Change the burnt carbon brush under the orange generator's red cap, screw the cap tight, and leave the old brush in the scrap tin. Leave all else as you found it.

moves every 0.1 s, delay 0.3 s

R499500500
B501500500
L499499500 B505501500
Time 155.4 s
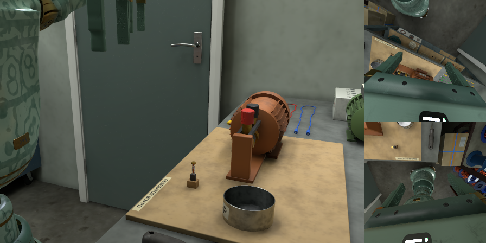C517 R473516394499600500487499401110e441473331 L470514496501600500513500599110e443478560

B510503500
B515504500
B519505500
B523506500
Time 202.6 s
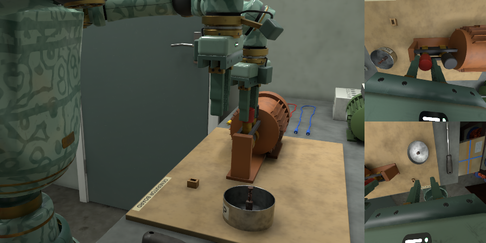C517 R517545401500600500463500407026e476490342 L540560450501600501574499567029e503494510

L499499499499555501500
L499499499499554501500
L499499499499555501500
L499498499499554501500e499510500
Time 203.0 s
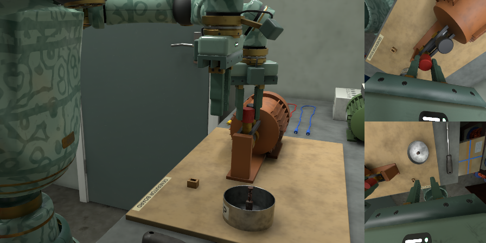C517 R517545401500600500463500407026e476490342 L540561450501600501600499495029e504501511

L499498499499555501500
L500498499499555500500
L500498499499555500500
L500498499499554500500
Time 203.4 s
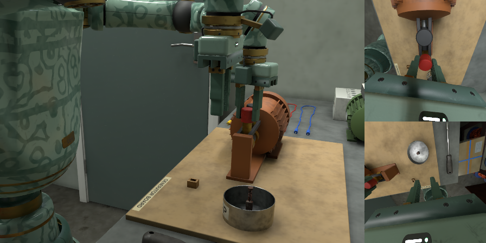C517 R517545401500600500463500407026e476490342 L540561450501600500567500426029e503506511

L500498499499554500500
L500498499499555500500
L500498499499555500500
L500498499499555500500
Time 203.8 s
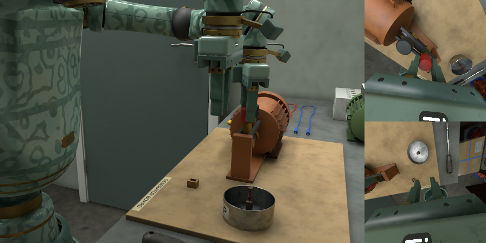C517 R517545401500600500463500407026e476490342 L540561450500600501494501400029e503511511

L500498499499555500500
L500497499499554500500
L500497499499554500500
L500497499499555500500
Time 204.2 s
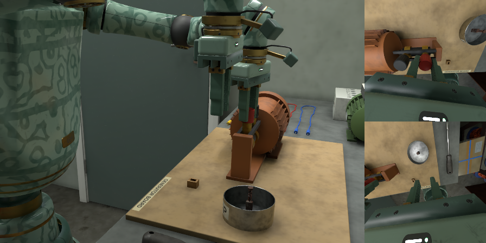C517 R517545401500600500463500407026e476490342 L540561450500600501424501435029e502516510

L500498499499553500500
L500499499499540500500
L500500500499525500514e494522490
L500500500499513500500
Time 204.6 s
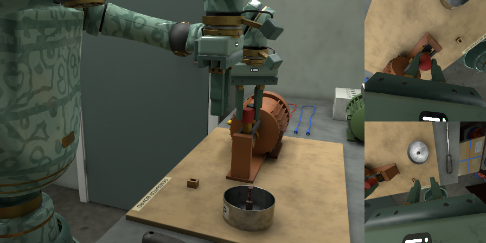C517 R517545401500600500463500407026e476490342 L540561450500600501400500506029e501521508

hold
hold
L499500500500497500500
L499500500500486500500e500500500
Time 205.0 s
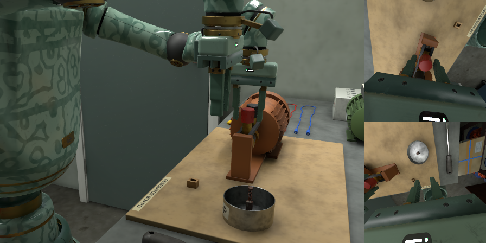C517 R517545401500600500463500407026e476490342 L540561450500600500405500530043e499527506

L499500500500473500500
L499499500500460501500
L499499500500451501500
L500499501500447500500
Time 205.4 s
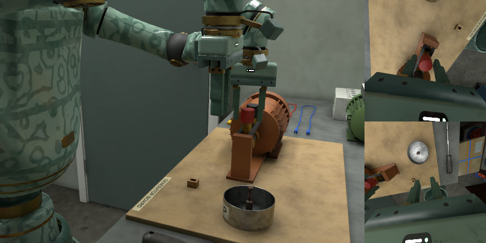C517 R517545401500600500463500407026e476490342 L540561450500600500401500511043e499527506

L500500501501445500500
L500499500500445500500
L499499500500445500500
L499499500500446501500e502491503
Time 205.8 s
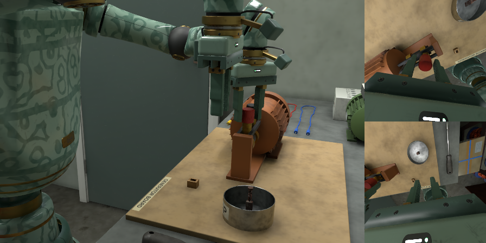C517 R517545401500600500463500407026e476490342 L540561450500600500419500441043e501521508

L499499500500446501500
L499500500500446500500
L499499500501445500500
L499499500501445501500
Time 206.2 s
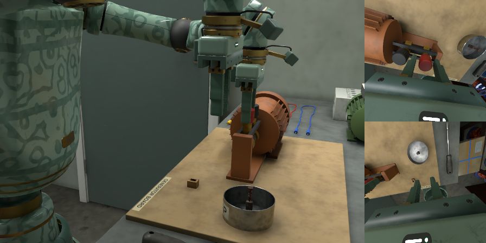C517 R517545401500600500463500407026e476490342 L540561450500600500485500401043e502517510

L500499500500445501500
L500500500500446500500
L499500501500446500500
L499499500500445500500
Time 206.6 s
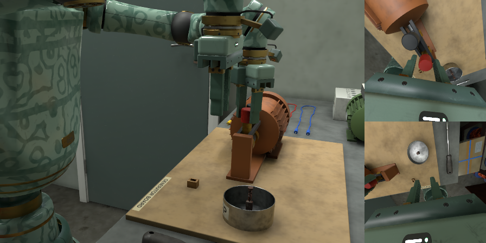C517 R517545401500600500463500407026e476490342 L540561450500600500560500420043e503511511

L499499500500445500500
L499499500501445501500
L499499500500446501500
L500499500500445500500
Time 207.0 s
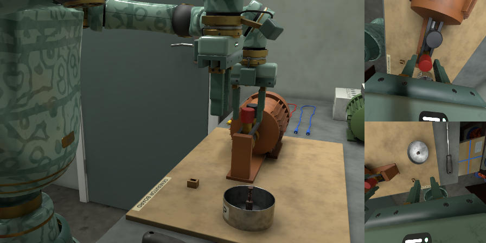C517 R517545401500600500463500407026e476490342 L540561450501600500599499486043e503506512

L499500501500446500500
L499499500500446501500
L499499500500446501500
L500500500501446500500
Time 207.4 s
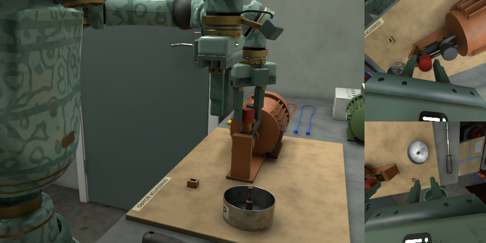C517 R517545401500600500463500407026e476490342 L540561450500600500579500561043e503501512

L499500500501446500500
L499499500500446500500
L499499500500445500500
L500499500500445500500
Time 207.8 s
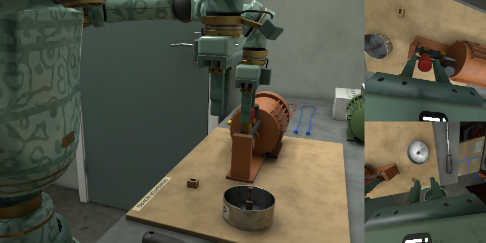C517 R517545401500600500463500407026e476490342 L540561450500600501514499599043e503495511

L500499500500446500500
L499499500500446500500
L499500500500446500500
L499499500500446500500
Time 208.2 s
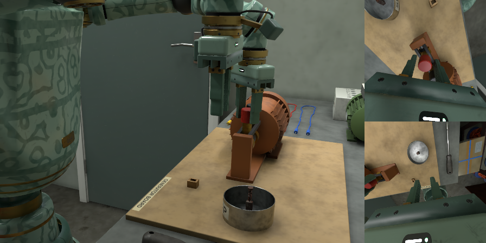C517 R517545401500600500463500407026e476490342 L540561450500600500439500579043e503490509

L499499500500448501500e497479488
L499498500501460501500e493468480
L501496500501474500500
L501496500500487499500
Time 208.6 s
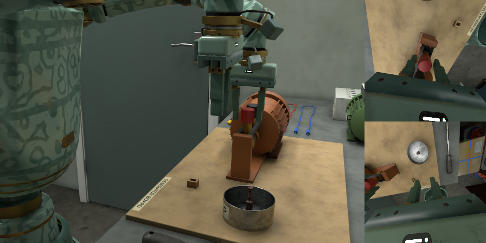C517 R517545401500600500463500407026e476490342 L540561450500600500401500514043e502483506

hold
hold
L500499500500501500460
L500499500500501500460
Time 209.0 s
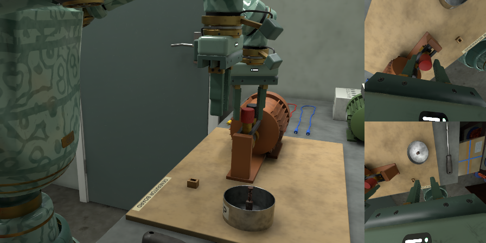C517 R517545401500600500463500407026e476490342 L540560449500600500401500489043e500474500

L499499500500500500464
hold
hold
hold
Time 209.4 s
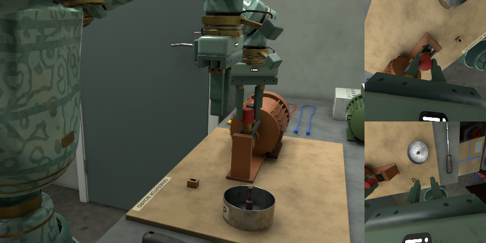C517 R517545401500600500463500407026e476490342 L540560449500600500401500489029e500474500

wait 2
L500499500500513500500
L500499500500528500500e502506505
L499499500500541500500
L500499500500550500500e505520515
L500499500499553500500
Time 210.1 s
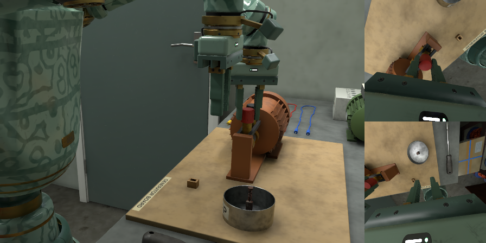C517 R517545401500600500463500407026e476490342 L540560449500600500400500508029e500475501

L500499500499554500500
L500499499499555500500
L500499499499555500500
L500498499499555500500
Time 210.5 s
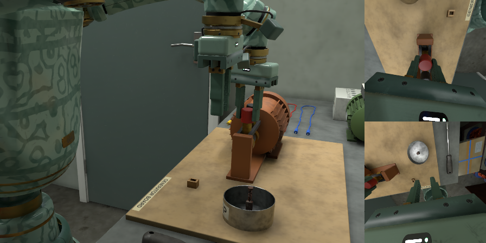C517 R517545401500600500463500407026e476490342 L540560450500600501432500573029e502483506

L500498499499555500500
L500498499499555500500
L500498499499555501500e500511505
L500498499499554501500
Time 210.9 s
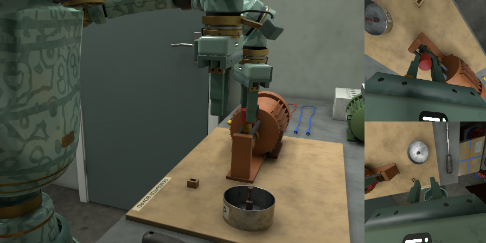C517 R517545401500600500463500407026e476490342 L540561450500600501504499600029e503490509

L500498499499554500500
L500498499499555500500
L500498499499555501500
L500497499499555501500
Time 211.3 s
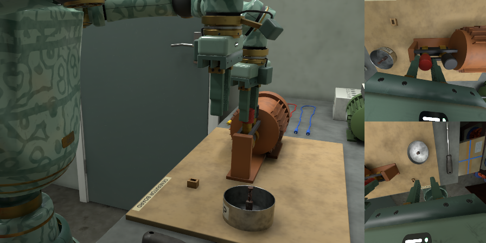C517 R517545401500600500463500407026e476490342 L540561450501600501574499567029e503495510

L500497499499554501500
L500497499499554501500
L500497499499555501500
L500497499499555501500
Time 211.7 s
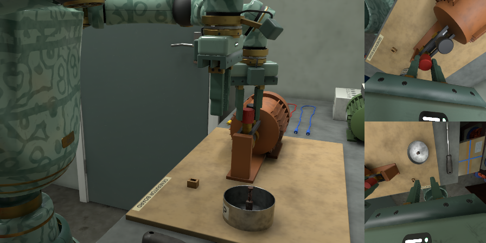C517 R517545401500600500463500407026e476490342 L540561450501600501600499495029e504501511

L500497499499554501500
L500497499499554501500
L500497499499554500500
L500497499499555500500
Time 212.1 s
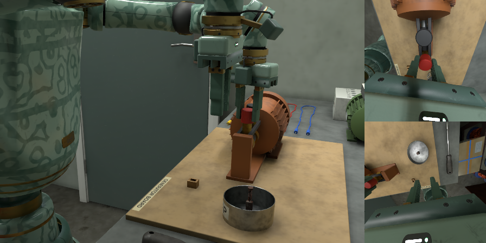C517 R517545401500600500463500407026e476490342 L540561450500600501566500425029e503507511

L500497499499555500500
L500497499499554500500
L500496499499554500500
L500496499499555500500
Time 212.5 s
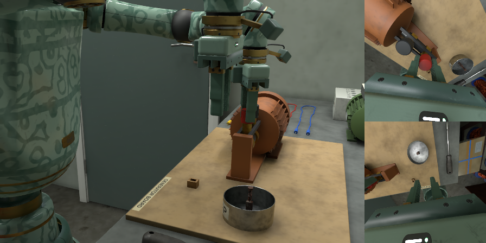C517 R517545401500600500463500407026e476490342 L540561450500600501494501400029e503513511

L500496499499555500500
L500496499499555500500
L500496499499554500500
L500496499499554500500
